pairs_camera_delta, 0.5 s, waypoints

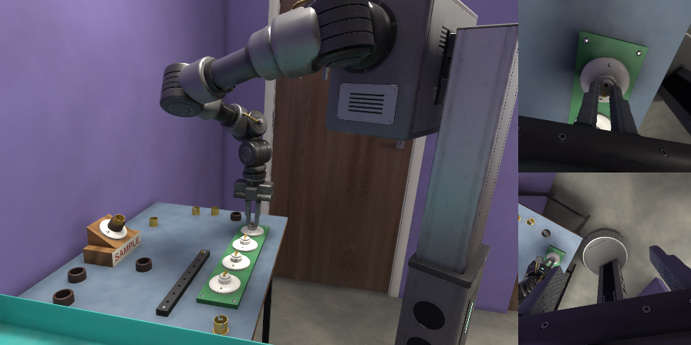R 189 -345 1182, -4 96 26, 84 -10 53, 110. L -20 144 998, -4 96 26, 98 9 -18, 15. Camera 453, 4 -96 -26

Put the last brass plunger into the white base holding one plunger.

L: position x=-15 y=-20 z=-26 rotation rx=+0.0 ry=+0.0 rz=+0.1 grip=+7
